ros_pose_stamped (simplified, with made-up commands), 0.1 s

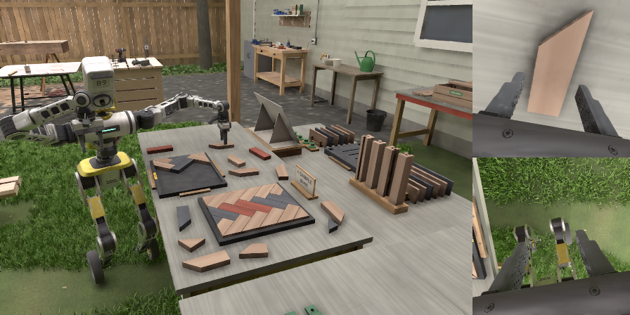R 382 -130 237, 0 0 -100, 0 -100 0, 60. L 212 624 45, 0 0 -100, -95 31 0, 65. Base. Camera 1749 -355 749, -75 52 -41, 57 82 -1
right_pose: {position: {x: 0.3816, y: -0.1304, z: 0.2368}, orientation: {x: -1.000, y: 0.000, z: 0.002, w: 0.000}}
right_gripper: {position: 0.0596}
left_pose: {position: {x: 0.2121, y: 0.6241, z: 0.0453}, orientation: {x: -0.586, y: 0.811, z: 0.002, w: 0.001}}
left_gripper: {position: 0.0645}
base: {forward: 0.0000, left: 0.0000, turn_left: 0.000}

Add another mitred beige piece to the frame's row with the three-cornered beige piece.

left_pose: {position: {x: 0.2120, y: 0.6241, z: 0.0413}, orientation: {x: -0.585, y: 0.811, z: 0.002, w: 0.000}}
